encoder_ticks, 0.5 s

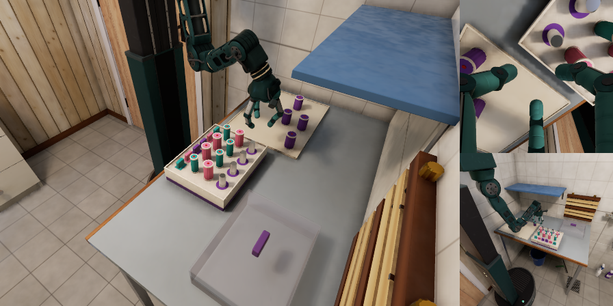R joints 19 12 111 22 -88 152, 475 -93 987, 1 0 -100, -96 -26 -1, 52, tips 0 -34 152, 29 17 152, -30 17 152. Torso joints 794. Base. Camera 776 -705 1468, -41 60 -68, 81 59 4
2266,2187,3314,2294,1041,3778,52,0,-34,152,29,17,152,-30,17,152,794,0,0,2048

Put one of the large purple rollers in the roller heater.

2087,2274,3099,2212,1200,3860,52,0,-35,152,30,17,152,-29,17,152,794,0,0,2048
